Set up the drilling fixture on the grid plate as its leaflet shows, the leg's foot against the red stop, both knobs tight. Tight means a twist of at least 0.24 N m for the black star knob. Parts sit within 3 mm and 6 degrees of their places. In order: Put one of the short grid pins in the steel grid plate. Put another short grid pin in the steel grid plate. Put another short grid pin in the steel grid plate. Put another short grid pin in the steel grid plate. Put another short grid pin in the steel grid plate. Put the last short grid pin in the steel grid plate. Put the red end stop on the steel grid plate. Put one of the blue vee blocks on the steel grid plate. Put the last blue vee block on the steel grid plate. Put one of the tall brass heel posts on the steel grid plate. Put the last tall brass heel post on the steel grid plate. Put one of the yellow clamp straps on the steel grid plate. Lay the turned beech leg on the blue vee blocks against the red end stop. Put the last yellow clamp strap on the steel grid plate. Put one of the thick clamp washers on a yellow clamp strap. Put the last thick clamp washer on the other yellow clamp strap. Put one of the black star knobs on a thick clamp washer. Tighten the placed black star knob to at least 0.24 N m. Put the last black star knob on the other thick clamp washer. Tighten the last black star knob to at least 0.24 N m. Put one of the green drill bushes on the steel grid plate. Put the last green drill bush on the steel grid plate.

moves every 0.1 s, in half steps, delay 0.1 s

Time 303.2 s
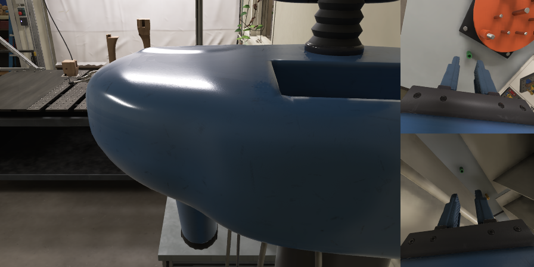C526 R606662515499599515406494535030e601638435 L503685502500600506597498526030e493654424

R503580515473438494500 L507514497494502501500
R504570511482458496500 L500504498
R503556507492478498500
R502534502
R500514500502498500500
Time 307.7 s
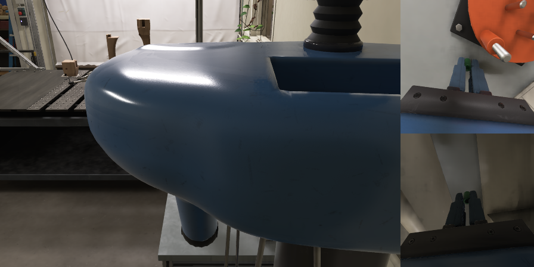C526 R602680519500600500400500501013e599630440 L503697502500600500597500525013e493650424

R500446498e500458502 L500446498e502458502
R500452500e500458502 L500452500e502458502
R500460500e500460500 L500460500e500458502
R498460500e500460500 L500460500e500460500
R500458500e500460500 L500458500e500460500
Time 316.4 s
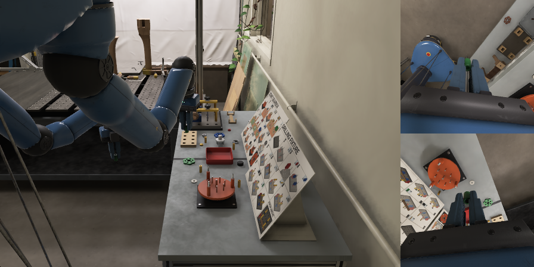C526 R482628534503600509405499532013e459599458 L408667551500600500592500539013e367614483

B520517493
B521517493
B522519492
B523520492
B524521491
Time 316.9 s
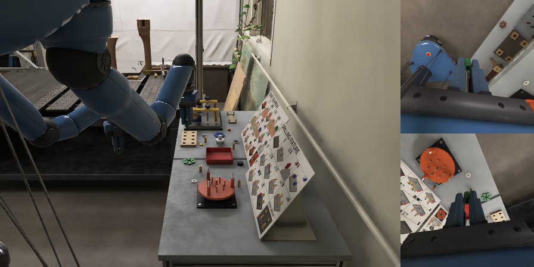C526 R482628547503600509406499535013e457599471 L409667566500600499593500536013e366614499

B525521491
B526522491
B526523491
B527524490
B528524490
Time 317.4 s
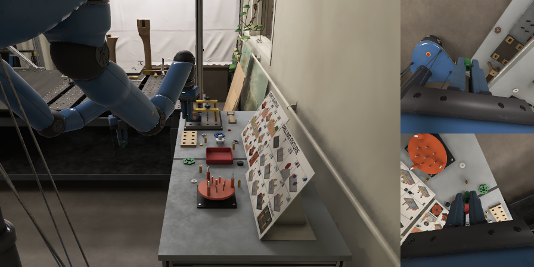C526 R482628562503600509408499539013e454599487 L410667583500600499595500533013e365614518

B529525490
B530525489
B530526489
B531527489
B531527489
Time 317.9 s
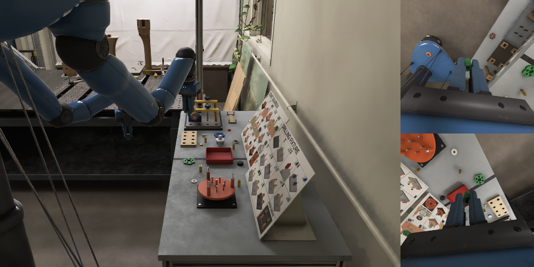C526 R483628579503600509409499542013e452599506 L412667604500600499596500529013e364614540

B532527489
B532528488
B533528488
B533528488
B533528488
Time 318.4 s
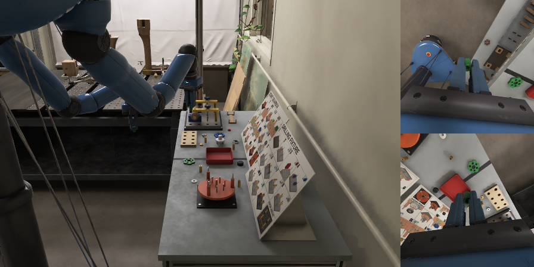C526 R486628597504600509411500547013e451599526 L416667625500600500597500524013e365614564

B533529488
B534529488
B534529488
B533529488
B533529488
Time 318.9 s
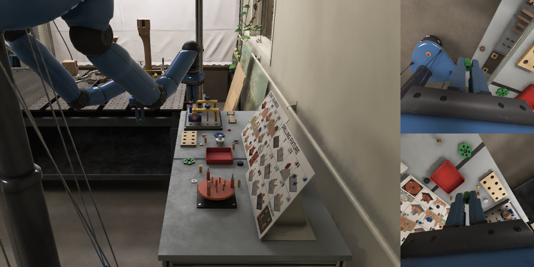C526 R488628615504600508414499550013e451599542 L420667645500600499598500520013e366614584

B534529488
B534529488
B534529488
B533529488
B533529488
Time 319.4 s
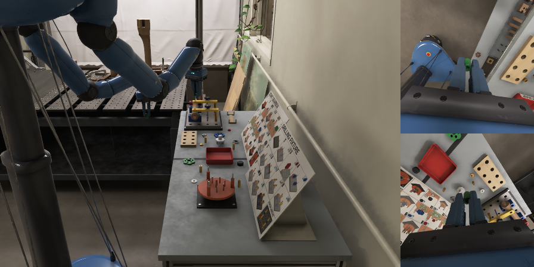C526 R493628636505600508416499555013e452599567 L426667670500600499599500515013e369614614

B533528489
B533527489
B532527488
B531527488
B531527489
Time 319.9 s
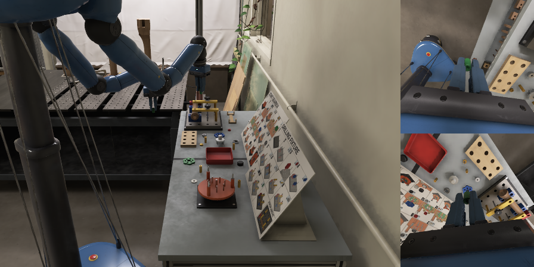C526 R497628652505600508419500558013e453599583 L431667689500600499599500511013e372614633

B531527489
B530526489
B529525490
B529525490
B528524490
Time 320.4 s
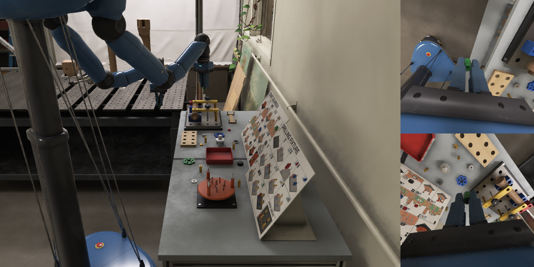C526 R502628669505600508421500561013e455599602 L438667708500600499600500507013e377614655

B527523490
B526522491
B525522491
B524521491
B524521491
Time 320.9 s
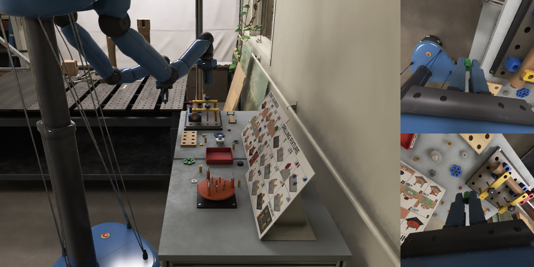C526 R507628684506600507424500565013e458599621 L445667726500600500600500503013e382614678

B523520492
B521519493
B520517493
B519516493
B518516493
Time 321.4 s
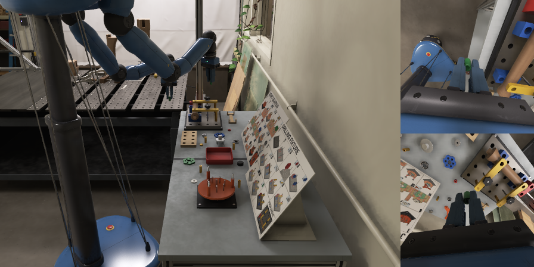C526 R512628696506600507426500567013e461599634 L451667740500600499600500500013e386614693

B517515494
B516514494
B515513495
B514512495
B513511496
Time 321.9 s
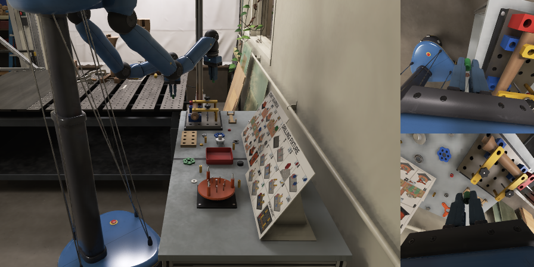C526 R515628704506600507427500568013e463599644 L455667749500600499600500497013e390614704

B511510496
B509508496
B508507497
B507506498
B506505498
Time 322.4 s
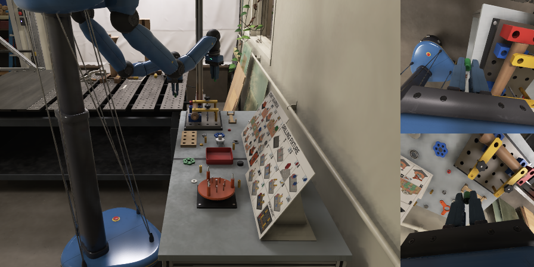C526 R517628709506600507428499569013e464599649 L458667755500600500600500496013e392614710

B505504498
B504503499
hold
B500501499
hold
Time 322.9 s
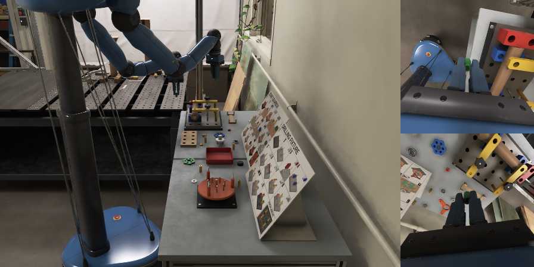C526 R518628710506600507428500570013e465599651 L459667757500600499600500496013e393614713

hold
hold
hold
L502498500
L508490500500494500500
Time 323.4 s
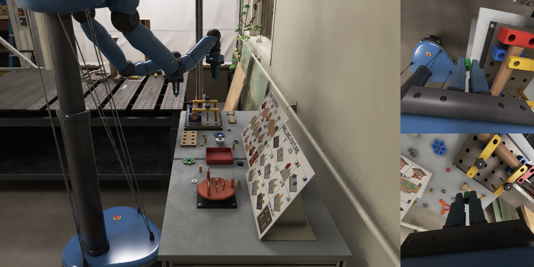C526 R518628710506600507428499570013e465599651 L459666757500600500600500496013e393614713

L518478500500484500500
L537458498500472500500
L554442497500460500500
L564438499500452500500
L566442498500450500500
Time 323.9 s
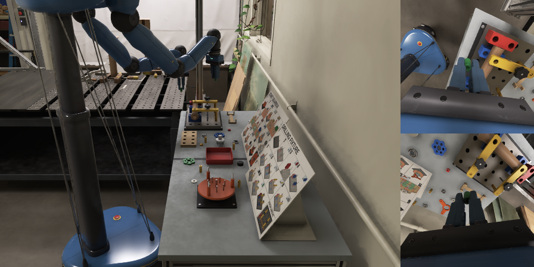C526 R518628710506600507428500570013e465599651 L470655756500600500596500526013e403607716

L553454499500460500500
L533472499500474498500
L515486499500486498500
hold
hold
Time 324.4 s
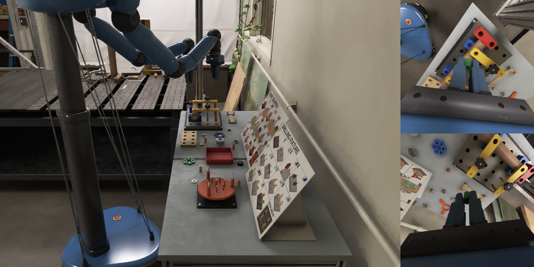C526 R518628710506600507428499570013e465599651 L479648756500600500588500547013e410600718

hold
L500502500
R500508500e500508500 L500510500e500508500
R500524500e500524500 L498522500e500524500
R500538500e500538500 L498536500e500536500
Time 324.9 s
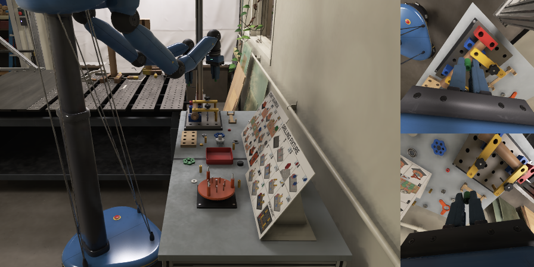C526 R518631710506600507428499570013e465602651 L479650756500600500588500547013e409603718

R500548500e498544498 L500548500e500542500
R500548500e498544498 L500550500e500542500
R500542500e498542500 L500544500e500540500
R498538500e500540500 L500538500e500540500
R498538498e500540500 L498538500e500540500
